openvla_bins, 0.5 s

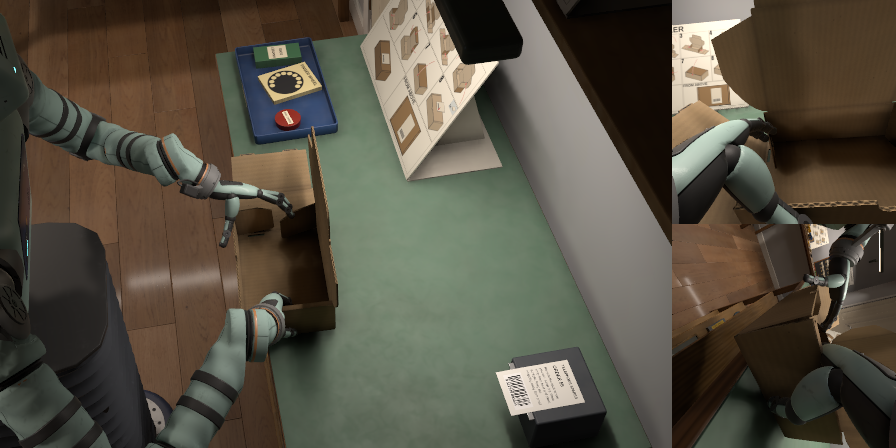R -75 172 1552, 45 48 76, -12 -81 58, 5, tips 12 31 103, 18 49 104, 4 50 105. L -136 15 1644, 34 92 21, -88 39 -28, 81, tips 13 27 93, 19 -104 95, 2 -106 95. Base. Camera 2095, -1 -66 -75

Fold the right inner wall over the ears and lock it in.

129 127 127 128 128 128 1 128 128 128 128 128 128 128 128 128 126 120 122 130 130 130 255 128 128 128 127 128 128 129 129 128 128 128 128
